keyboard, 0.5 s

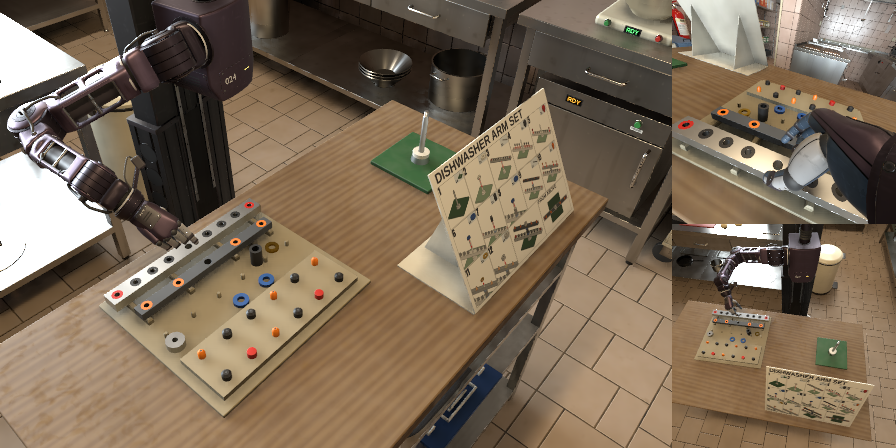R -294 839 869, 34 87 37, 77 -2 -64, 29, tips 13 11 104, 13 68 105, 5 37 63, -8 34 55, -18 33 50. Base. Camera 913, 1 68 73, 100 -1 0

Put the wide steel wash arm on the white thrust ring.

> d2 f2 s1
